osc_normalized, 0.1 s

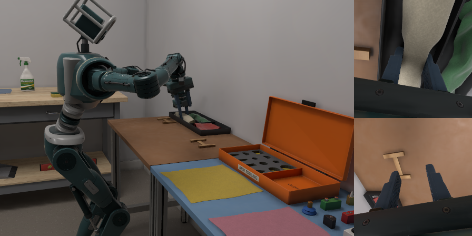R 420 -298 222, 26 0 -97, -97 1 -26, 41. L 670 251 32, 19 0 -98, 98 0 19, 31. Base. Camera -225 -1730 526, 38 90 -23, 92 -39 3

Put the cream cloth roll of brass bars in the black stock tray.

[0.000, 0.000, 0.000, 0.000, 0.000, 0.000, 0.26, 0.000, 0.000, -0.008, 0.000, 0.000, 0.000, 0.62, 0.000, 0.000, 0.000]
